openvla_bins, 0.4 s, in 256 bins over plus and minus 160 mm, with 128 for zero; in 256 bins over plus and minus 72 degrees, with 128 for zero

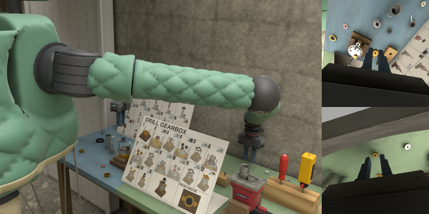R 414 244 1550, -1 95 32, 74 22 -63, 25. L -193 79 1608, -2 95 32, 46 -28 84, 15. Base. Camera 762, 1 -95 -32

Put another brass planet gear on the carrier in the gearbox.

128 128 128 128 128 128 57 140 167 87 128 115 123 0 128 128 128
